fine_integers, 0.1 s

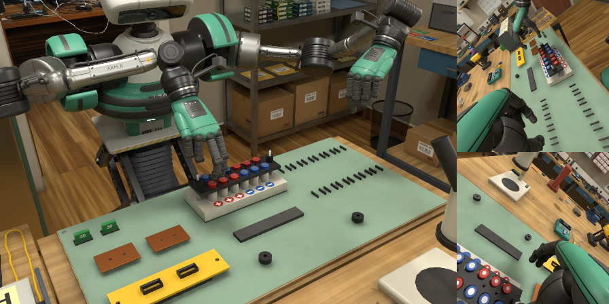R 506 -49 1018, -1 1 -100, 100 3 -1, 66, tips 15 6 124, 24 87 126, 7 87 125, -10 40 66, -21 39 60. L 529 334 1063, 0 1 -100, -20 98 1, 11, tips 15 -29 124, 16 -65 126, 6 -43 74, -10 -40 66, -22 -39 60. Base. Camera 1207 -392 1475, -76 43 -49, 50 87 -3
50592,-4928,101760,-21808,-22424,80,6639,1480,597,12444,2401,8743,12551,669,8727,12525,-987,4012,6612,-2097,3886,5979,52906,33404,106335,-3163,31237,93,1065,1470,-2865,12435,1562,-6545,12554,622,-4316,7412,-989,-4043,6565,-2160,-3855,5988,0,0,0

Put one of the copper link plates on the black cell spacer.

52095,-9639,101520,-21832,-22421,80,6648,1486,607,12447,2398,8762,12550,663,8681,12525,-991,4046,6636,-2064,3881,5981,52925,33409,106336,-3162,31236,107,1091,1485,-2878,12440,1542,-6451,12551,613,-4325,7432,-996,-4047,6552,-2114,-3893,5945,6,12,3
